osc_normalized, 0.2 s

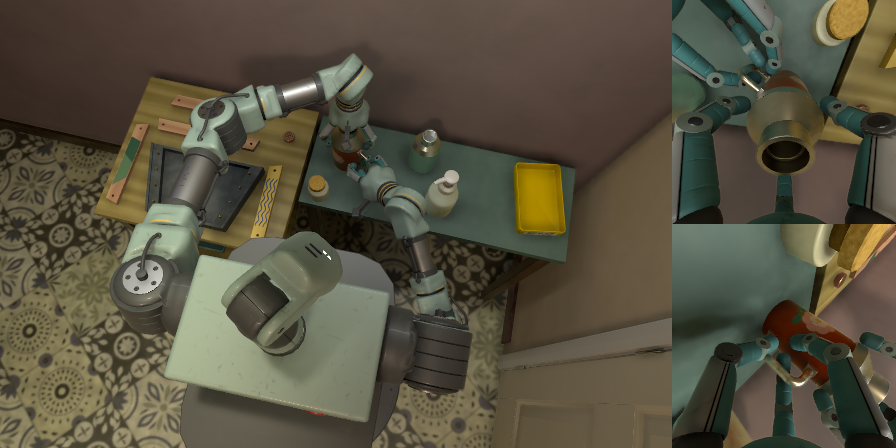R 506 -33 62, 60 52 -60, 50 34 80, 16, tips 0 -16 147, 14 8 147, -13 7 147. L 558 8 129, 0 0 -100, -61 80 0, 86, tips 0 53 146, 45 -24 146, -43 -24 146. Base. Camera -32 -98 1238, 30 8 -95, 20 -98 -1

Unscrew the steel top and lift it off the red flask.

[0.000, 0.000, 0.000, 0.000, 0.000, 0.000, 0.79, 0.000, 0.000, 0.000, 0.000, 0.000, 0.000, 0.000, 0.000, 0.000, -0.002, 0.003, 0.069, 0.001, 0.002, 0.010, -0.35, 0.000, 0.000, 0.000, 0.007, -0.008, 0.000, -0.011, -0.011, 0.000, 0.000, 0.000, 0.000]
